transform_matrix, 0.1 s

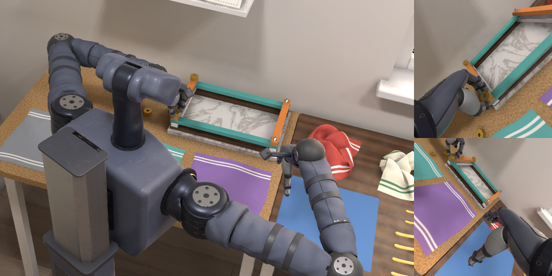R 406 -245 932, 0 0 -100, 74 67 0, 96, tips 15 -12 123, 21 106 124, 4 106 125, -13 107 122, -28 104 102. L 456 194 869, 0 0 -100, -98 -18 0, 18, tips 14 -28 124, 24 -61 126, 6 -60 125, -10 -40 59, -21 -40 53. Base. Camera -675 -733 2144, 59 42 -69, 63 -77 8
right matrix: -0.667 0.745 -0.001 0.406 0.745 0.667 0.000 -0.245 0.001 -0.001 -1.000 0.932; gripper: 0.096; thumb: 0.015 -0.012 0.123; index: 0.021 0.106 0.124; middle: 0.004 0.106 0.125; ring: -0.013 0.107 0.122; little: -0.028 0.104 0.102
left matrix: 0.183 -0.983 -0.002 0.456 -0.983 -0.183 -0.002 0.194 0.001 0.002 -1.000 0.869; gripper: 0.018; thumb: 0.014 -0.028 0.124; index: 0.024 -0.061 0.126; middle: 0.006 -0.060 0.125; ring: -0.010 -0.040 0.059; little: -0.021 -0.040 0.053
base: 0.000 0.000 0.000

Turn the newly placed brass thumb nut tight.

right matrix: -0.667 0.745 -0.001 0.405 0.745 0.667 0.000 -0.245 0.001 -0.001 -1.000 0.932
left matrix: 0.143 -0.990 -0.002 0.456 -0.990 -0.143 -0.002 0.194 0.001 0.002 -1.000 0.869; gripper: 0.003; thumb: 0.018 -0.055 0.114; index: 0.021 -0.046 0.119; middle: 0.006 -0.048 0.119; ring: -0.010 -0.040 0.058; little: -0.021 -0.040 0.052
